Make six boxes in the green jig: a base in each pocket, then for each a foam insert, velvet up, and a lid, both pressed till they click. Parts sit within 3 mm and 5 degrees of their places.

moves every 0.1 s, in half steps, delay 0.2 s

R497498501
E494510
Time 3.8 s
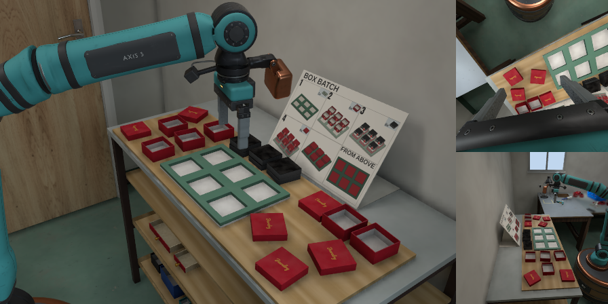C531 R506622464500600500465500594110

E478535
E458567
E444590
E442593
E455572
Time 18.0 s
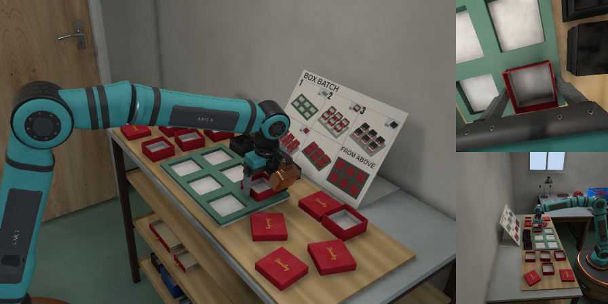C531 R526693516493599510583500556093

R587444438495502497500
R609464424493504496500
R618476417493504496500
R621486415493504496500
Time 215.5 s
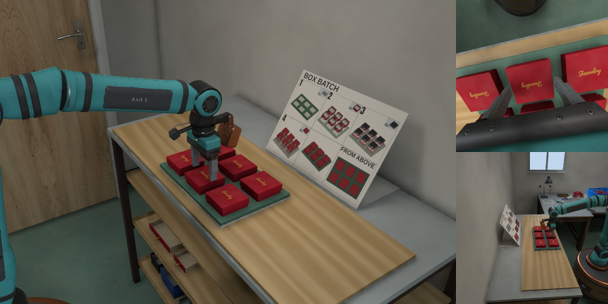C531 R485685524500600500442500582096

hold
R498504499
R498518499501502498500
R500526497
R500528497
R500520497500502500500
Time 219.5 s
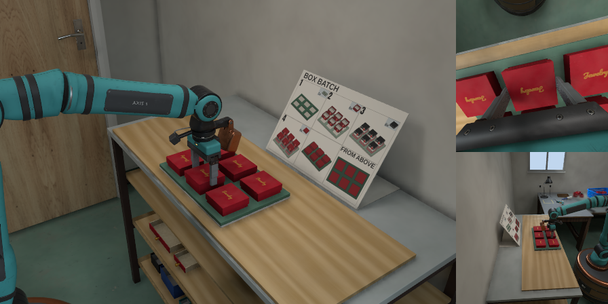C531 R485688524500600500443500582088

R498452499
R498440499
R498426499
R498414499
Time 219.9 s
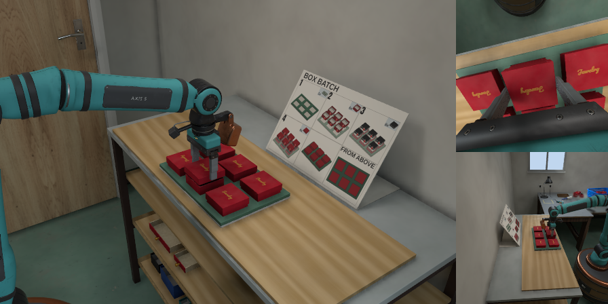C531 R485682524500600500443500582088

R500424497
R500448497
hold
R498492499
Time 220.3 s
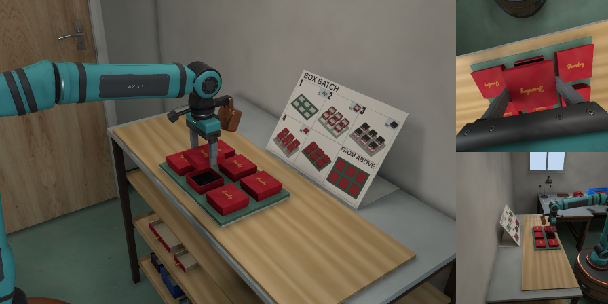C531 R485670524500600500443500582088

hold
hold
R498532499501498498500
R500562497
R500576497
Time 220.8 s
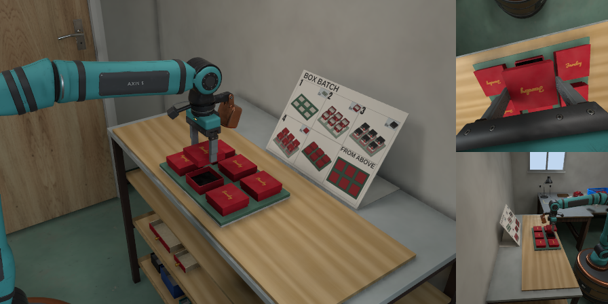C531 R485669524500600500443500582088

R500562497500498500500
R498534499
hold
R498502499
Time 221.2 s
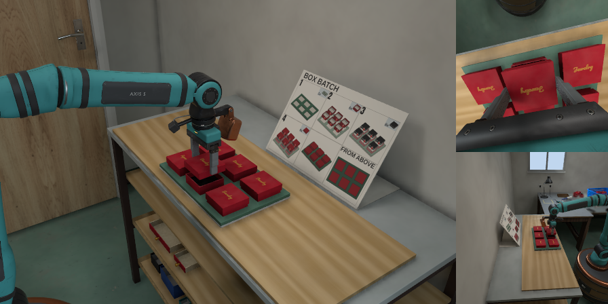C531 R485679524500600500442500581088

hold
hold
R498512499
R498524499
R498532499
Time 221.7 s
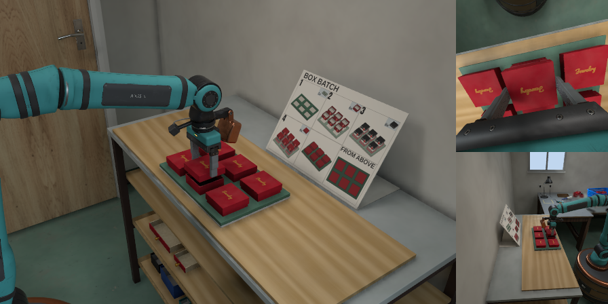C531 R485681524500600500442500581088

R498528499
R498524499
R498524499
R498526499500502500509
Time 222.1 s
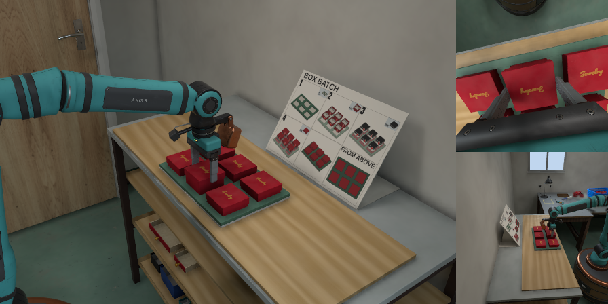C531 R485686524500600500442500581088

R498524499
hold
R498506499
hold
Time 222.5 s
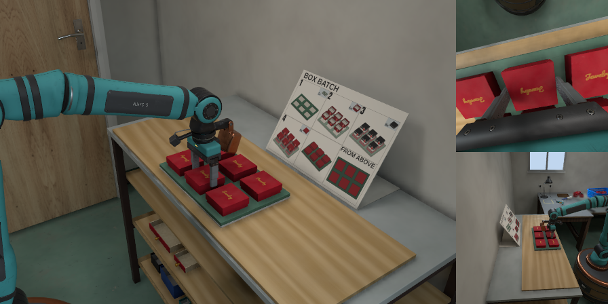C531 R485690524500600500442500582088

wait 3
R498500499500500500510
R498500499500500500507
hold
hold
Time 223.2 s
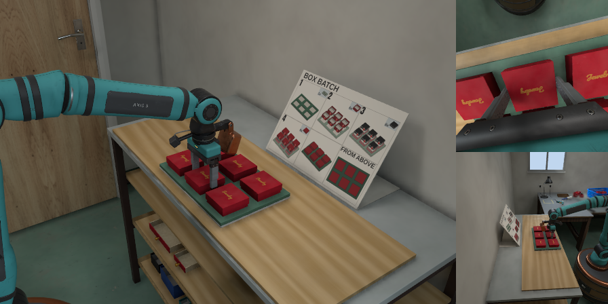C531 R485690524500600500442500582098

R498486499
R498468499
R498460499
R498468499
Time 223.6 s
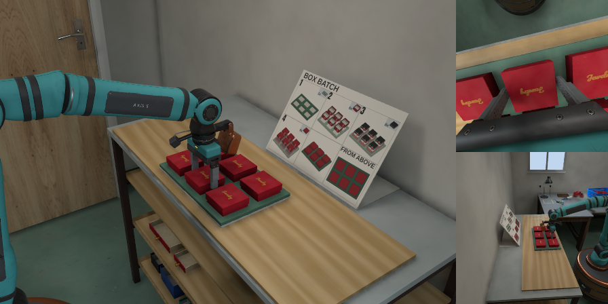C531 R485690524500600500442500582095

hold
hold
hold
R498498499500500500463
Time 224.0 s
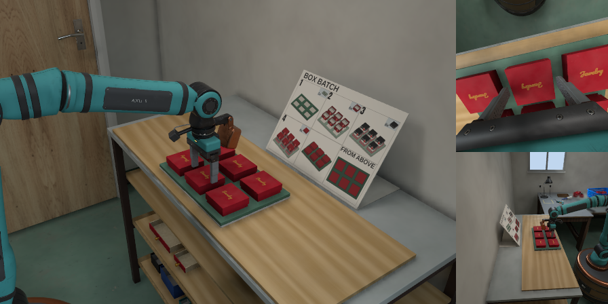C531 R485685524500600500442500582095

hold
hold
hold
hold
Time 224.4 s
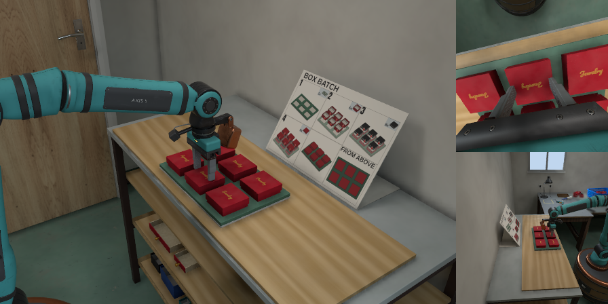C531 R485685524500600500442500582059

R500502497
R501508498501500498500
R500518500
R498524499
R498520499
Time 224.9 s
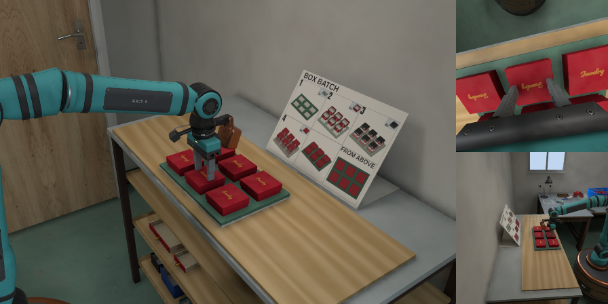C531 R485686524500600500442500582058

R498518499
R498502499
R498484499
R498482499
R498482499
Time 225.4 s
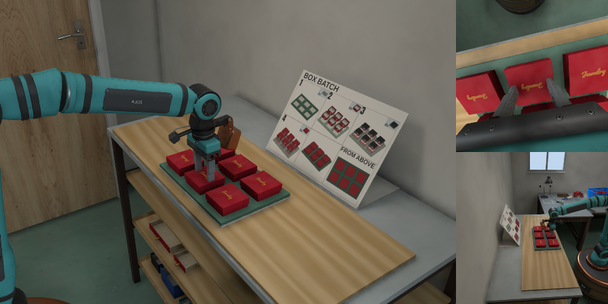C531 R485687524501600500442500582058

hold
hold
hold
R498496499500500500540
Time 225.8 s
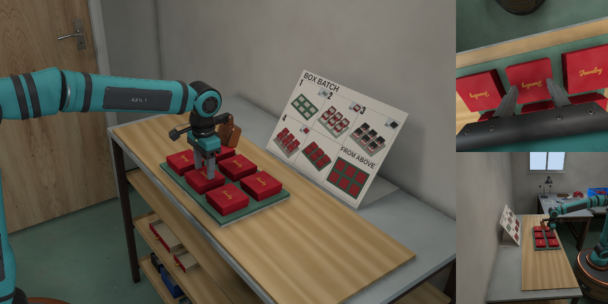C531 R485685524500600500442500582058

hold
hold
hold
R498500499
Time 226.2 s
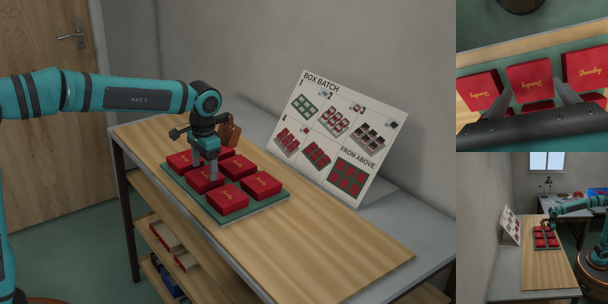C531 R485684524500600500442500582095

R498512499
R498524499
R498530499
R498526499
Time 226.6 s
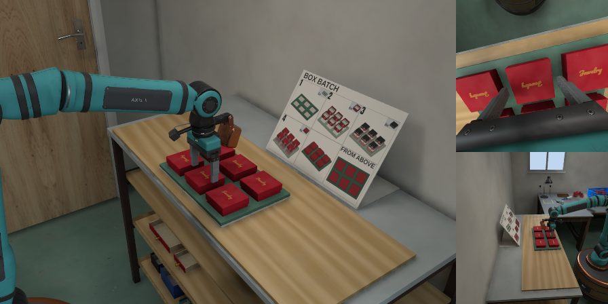C531 R485685524500600500442500582098

hold
hold
hold
hold
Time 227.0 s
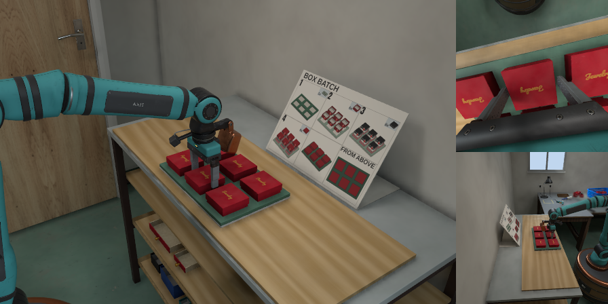C531 R485690524500600500442500582098

R498498499500500500487
hold
hold
hold
hold
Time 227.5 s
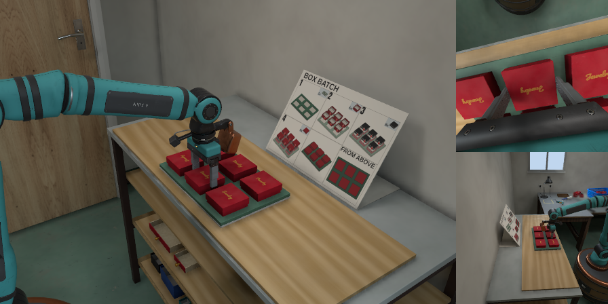C531 R485690524500600500442500582088

R500498497500496500500
R500498497500492500500
R500498497500488500500
R497498498500488500500
R498496499
R498494499
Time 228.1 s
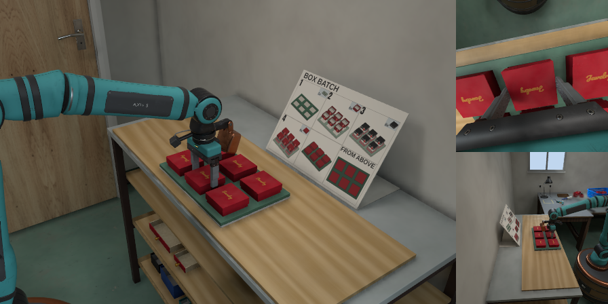C531 R485690524500600500439500580088

R498490499
R498488499
hold
hold
hold
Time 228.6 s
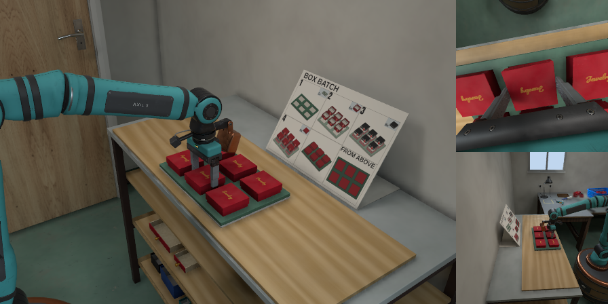C531 R485689524500600500438500579088

hold
R498494499500502500496
R498496499500506500509
R498496499500508500500
R498498499500508500500
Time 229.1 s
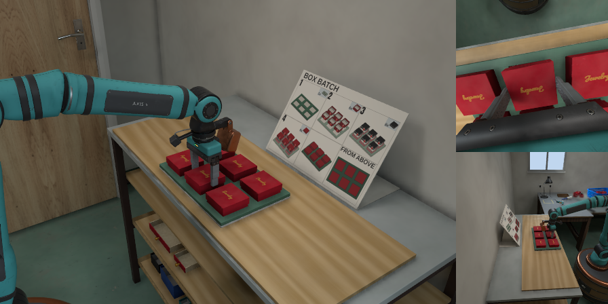C531 R485689524500600500439500579088

R498496499500506500500
R498492499
R498484499500502500509
R498478499
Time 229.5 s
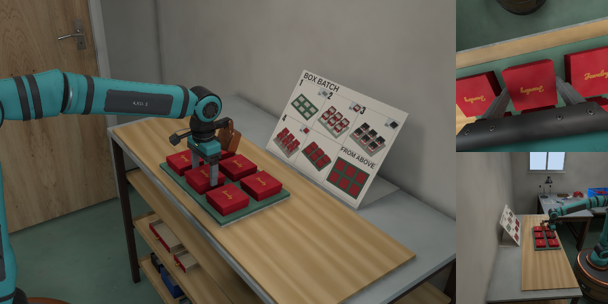C531 R485688524500600500442500581088

R498468499
R498460499
R498454499
R498454499
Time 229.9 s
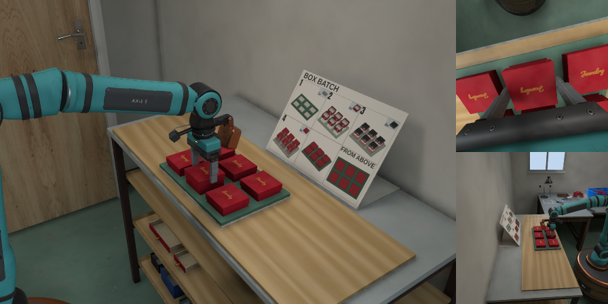C531 R485685524500600500442500582088

R498466499
hold
hold
hold
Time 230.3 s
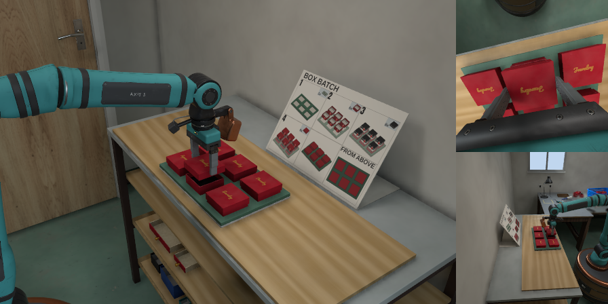C531 R485679524500600500442500582088

hold
R498498499500488500507
R498498499500478500500
R498500499500464500500
R498500499500458500500
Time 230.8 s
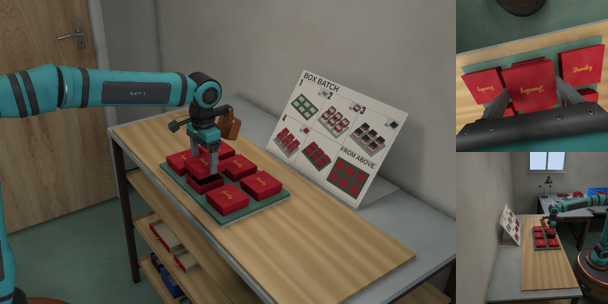C531 R485678524500600500440500580088

R498500499500452500500
R499500499500450500500
R499500499501450499500
R499500498503450500500
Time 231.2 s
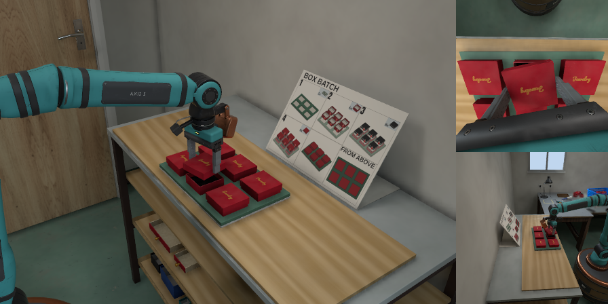C531 R485679524500600499423500564088

R499500498503452501500
R499500498500450500500
R499500498500450500500
R499500498500450500500
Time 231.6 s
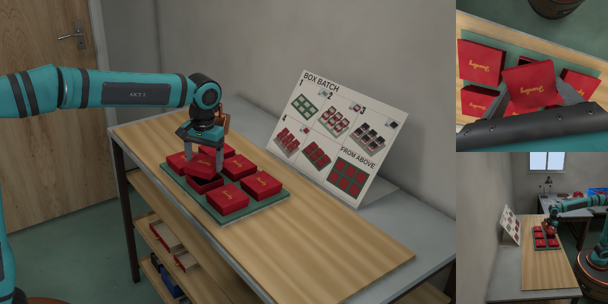C531 R485679524500600500410500543088

R499500498500452500500
R500500498500452500500
R498500498500450500500
R498500498500450500500
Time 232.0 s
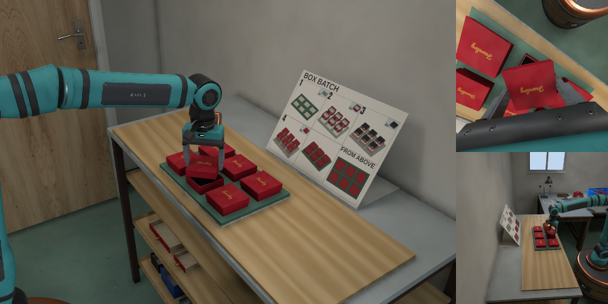C531 R485680524500600500401500514088

R498500498500450500500
R498500498500450500500
R498500498500450500500
R498500500500450500500
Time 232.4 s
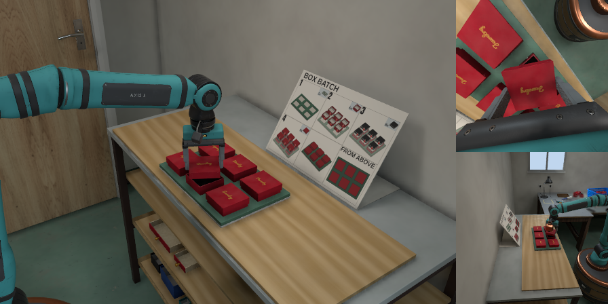C531 R485680524500600500401500486088

R498500500500452500500
R500500500500452500500
R499500497500458500500
R499498497500466500500
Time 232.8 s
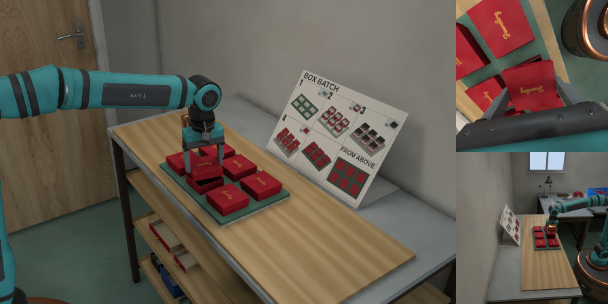C531 R485681524500600500409500459088

R499498497500480500500
R498496499500490500500
hold
R498498499
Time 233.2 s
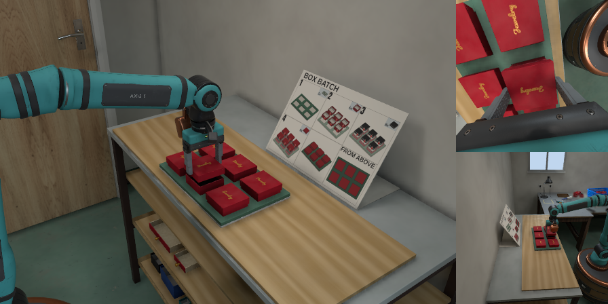C531 R485681524500600500418500443088

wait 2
R498512499500498500500
R498524499
R498530499
R500526497
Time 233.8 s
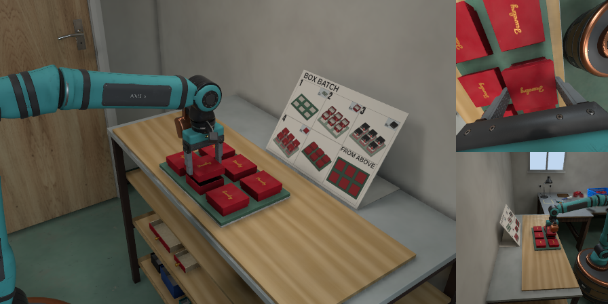C531 R485681524500600500418500443088

R500524497
R500524497
R498524499
R498522499
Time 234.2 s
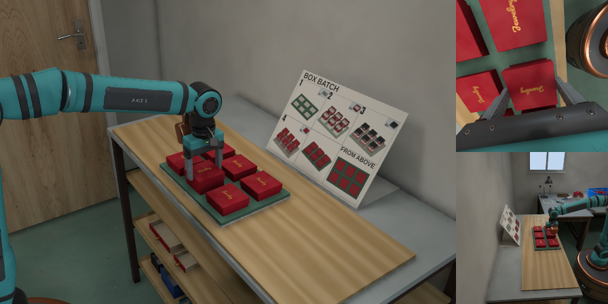C531 R485686524500600500419500442088

R498516499
hold
hold
hold
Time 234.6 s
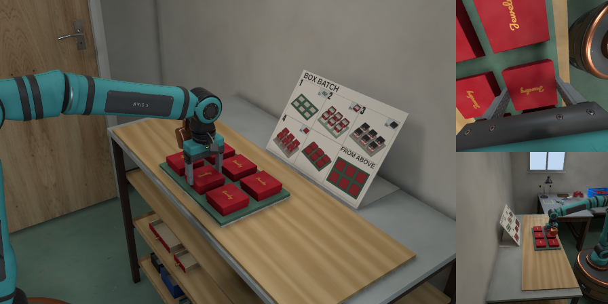C531 R485690524500600500419500442088

R498502499500500500510
R498502499500500500507
hold
hold
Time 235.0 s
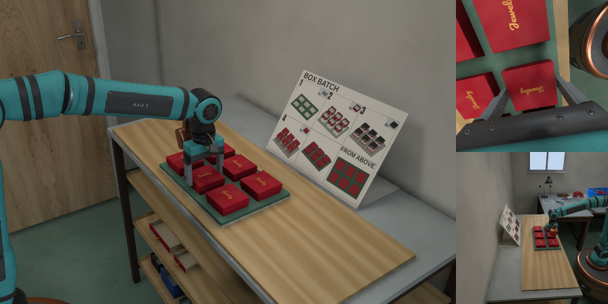C531 R485690524500600500419500442097

R498486499
R498468499
R498460499
R497468498
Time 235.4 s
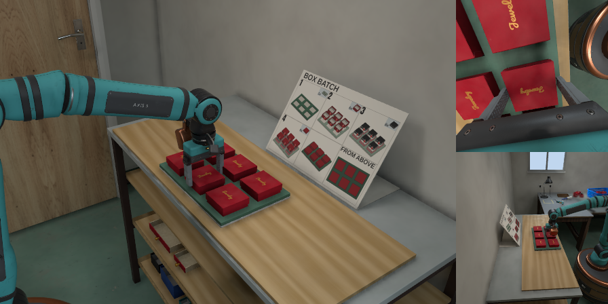C531 R485690524500600500419500442095

hold
hold
hold
R498498499500500500463
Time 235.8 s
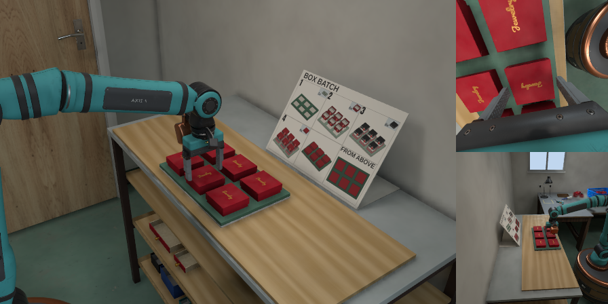C531 R485685524500600500419500442095

hold
hold
hold
hold
R498502499
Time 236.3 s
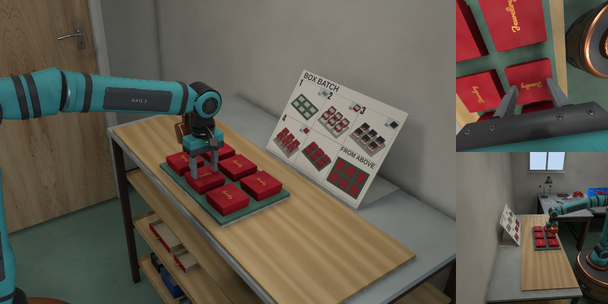C531 R485685524500600500419500442058

R498508499
R498518499
R498524499
R498520499
R498518499
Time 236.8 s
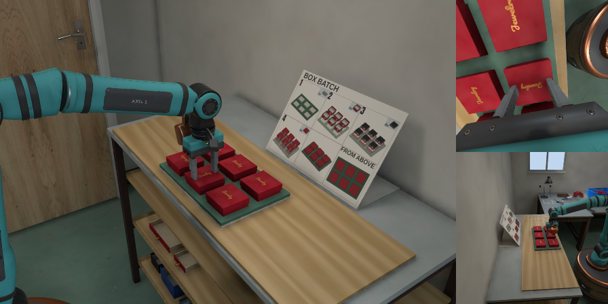C531 R485687524500600500419500442058

R500502500
R498484499
R498482499
R498482499
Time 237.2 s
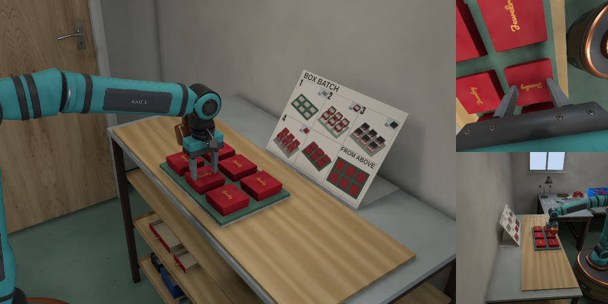C531 R485687524500600500419500442058

hold
hold
hold
hold
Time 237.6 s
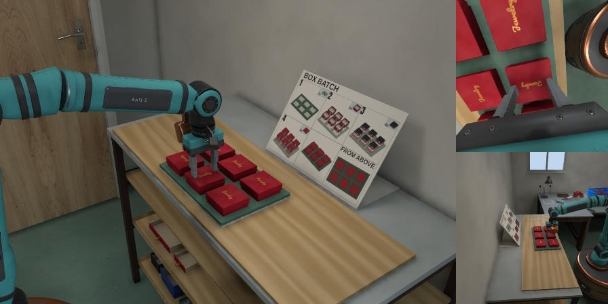C531 R485685524500600500419500442058

R500506497
R500514497
R500516497
R498512499
R498506499
hold
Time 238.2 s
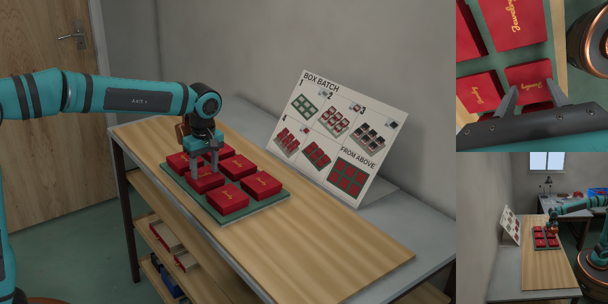C531 R485686524500600500419500442058

hold
R498512499
R498520499
R498528499
R498536499
R498544499
R498548499
R498550499
hold
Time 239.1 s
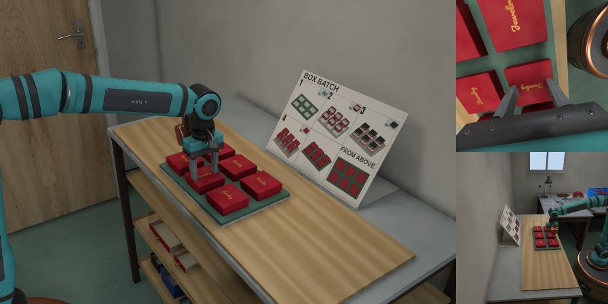C531 R485687524501600500419500442058

hold
R498556499
R498560499
R500562500
hold
R502500501500500500500
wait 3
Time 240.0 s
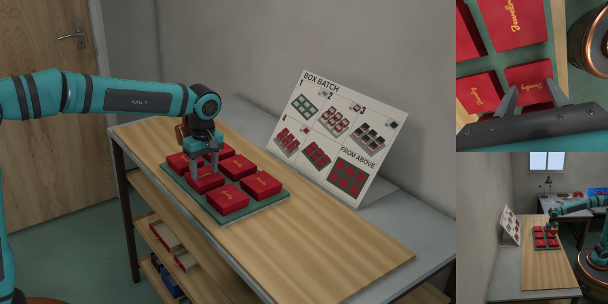C531 R485687524500600500419500442058

hold
R498494499
R497488498
hold
R496488499
hold
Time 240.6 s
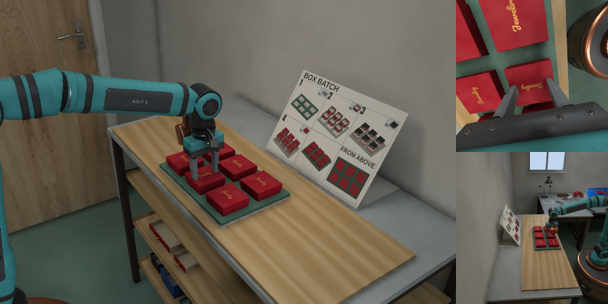C531 R486686524500600500419500442058

hold
hold
R500498497500500500540
hold
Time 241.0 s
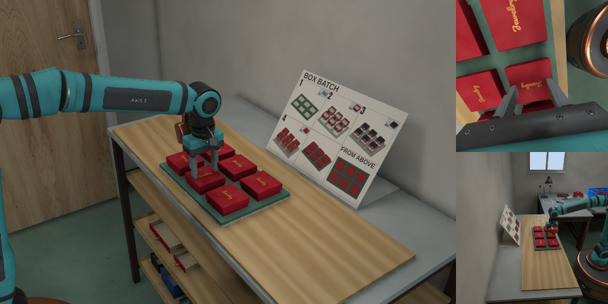C531 R485685524500600500419500442058

hold
hold
R498496499500504500500
R498496499501516498500
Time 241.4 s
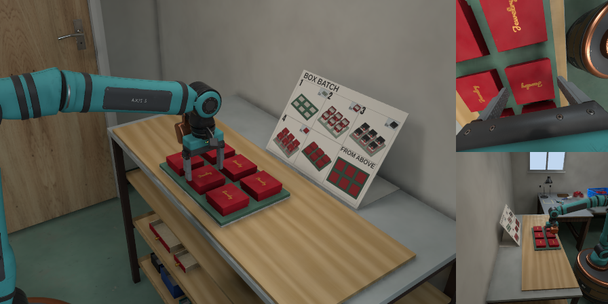C531 R485685524500600500419500442098

R498498499501532498500
R498498499500544500500
R498498499500550500500
R498498499500552500500
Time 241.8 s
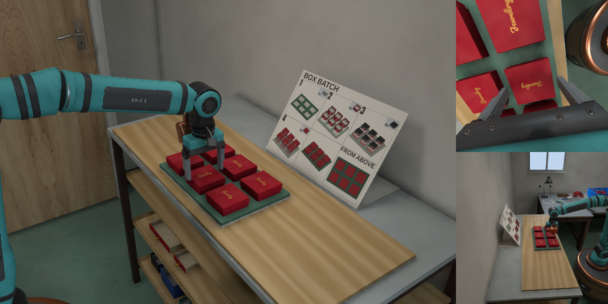C531 R485685524501600500415501448098

R498498499500552500500
R498498499500550500500
R499498498500550500500
R498498498502550500500
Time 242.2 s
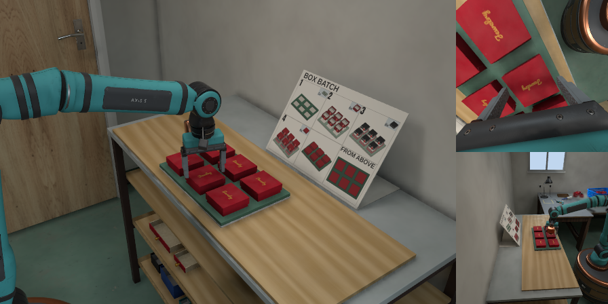C531 R485685524501600500404501474098

R498496498502552500500
R500496498502552500500
R500496500500552500500
R500498500500550498500
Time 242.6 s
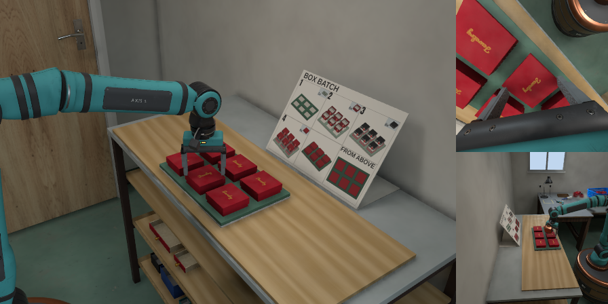C531 R485685524500600500400500502098

R498498500500550498500
R498498499500550500500
R499498498500552500500
R499498498500552500500
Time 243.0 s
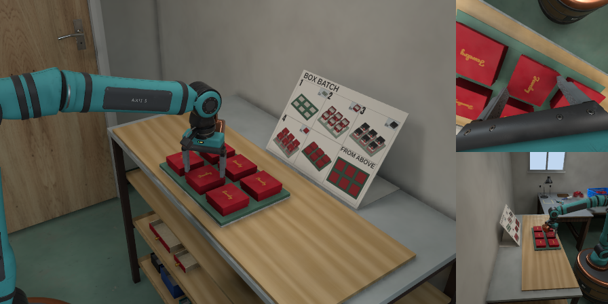C531 R485685524501600500405501530098

R499498498500552500500
R497498499500550500500
R499496498500550500500
R499498498502550499500
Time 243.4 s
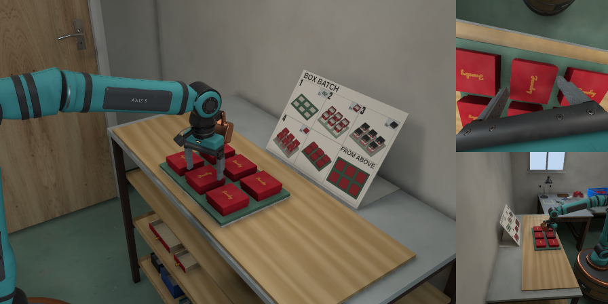C531 R485685524501600500417500556098

R499500499501548499500
R499510499501536499500
R498520499500520500500
R500526500
